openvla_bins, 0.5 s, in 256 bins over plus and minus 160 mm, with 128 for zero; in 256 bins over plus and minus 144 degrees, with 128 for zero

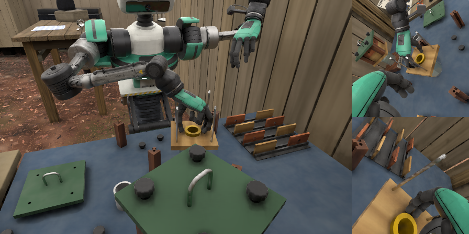R 54 36 673, 0 92 39, 100 -1 2, 56, tips 15 11 125, 24 82 125, 6 82 125, -10 41 57, -22 41 52. L 233 -199 763, 10 90 42, 64 -38 66, 69, tips 15 -5 124, 24 -89 126, 7 -89 125, -10 -40 66, -21 -39 59. Base. Camera 513, 0 -86 -51

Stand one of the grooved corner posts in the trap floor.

128 113 119 128 128 128 145 128 131 128 128 122 128 128 125 128 128 128 134 129 127 132 128 128 128 128 128 128 183 128 128 128 128 128 128 128 128 128 128 128 128 128 128 128 128 128 128
